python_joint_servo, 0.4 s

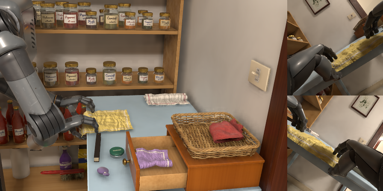R joints 28 23 -113 88 -58 -92 127, 327 52 -2, 67 16 -72, 72 10 69, 49, tips 17 15 123, 27 79 124, 6 80 124, -15 78 121. L joints -53 6 -13 106 -17 28 18, 316 234 -1, 68 -13 -72, -73 3 -69, 48, tips 17 -15 123, 27 -79 124, 6 -80 124, -15 -79 121. Torso joints 688. Base. Camera 342 -1144 630, 17 92 -36, 99 -16 4
right.servo_j([0.495, 0.394, -1.972, 1.542, -1.015, -1.613, 2.212])
right.gripper.move(0.049)
right.move_thumb(0.017, 0.015, 0.123)
right.move_index(0.027, 0.079, 0.124)
right.move_middle(0.006, 0.080, 0.124)
right.move_ring(-0.015, 0.078, 0.121)
left.servo_j([-0.930, 0.109, -0.234, 1.845, -0.297, 0.484, 0.315])
left.gripper.move(0.048)
left.move_thumb(0.017, -0.015, 0.123)
left.move_index(0.027, -0.079, 0.124)
left.move_middle(0.006, -0.080, 0.124)
left.move_ring(-0.015, -0.079, 0.121)
torso.move(0.688)
base.move(0.000, 0.000, 0.000)

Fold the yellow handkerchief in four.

right.servo_j([0.496, 0.418, -1.964, 1.618, -1.000, -1.618, 2.162])
right.gripper.move(0.038)
right.move_thumb(0.017, 0.019, 0.124)
right.move_index(0.026, 0.074, 0.124)
right.move_middle(0.006, 0.075, 0.124)
right.move_ring(-0.015, 0.072, 0.121)
left.servo_j([-0.977, 0.128, -0.245, 1.916, -0.314, 0.426, 0.337])
left.gripper.move(0.040)
left.move_thumb(0.017, -0.020, 0.123)
left.move_index(0.026, -0.073, 0.124)
left.move_middle(0.006, -0.073, 0.124)
left.move_ring(-0.015, -0.073, 0.121)
